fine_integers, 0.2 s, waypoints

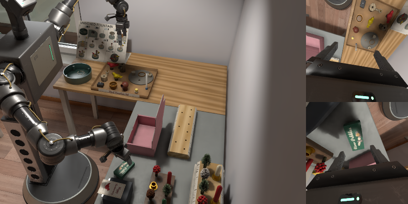R 581 -255 95, 12 24 -96, -89 45 0, 77. L 434 415 406, 0 0 -100, 0 100 0, 110. Base. Camera 830 -1085 1229, -10 75 -66, 99 15 2
58074,-25522,9531,-15240,24705,2159,7700,43431,41528,40554,11,-31412,2,11000,0,0,0

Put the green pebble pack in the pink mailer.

58088,-25518,7715,-15221,24708,2166,7700,43418,41509,40572,10,-31410,-3,11000,2,0,1
